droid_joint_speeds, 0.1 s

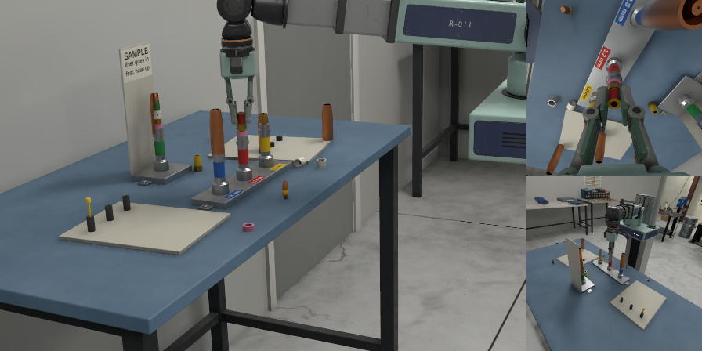R joints -26 97 81 81 0 -97 87, 607 267 992, 0 0 -100, 88 47 0, 15. Torso joints 651. Camera -205 1782 1388, 43 -85 -29, -90 -44 -5

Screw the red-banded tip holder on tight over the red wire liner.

[0.00, 0.00, 0.000, 0.000, 0.00, 0.00, 2.15, 0.92, 0.000]
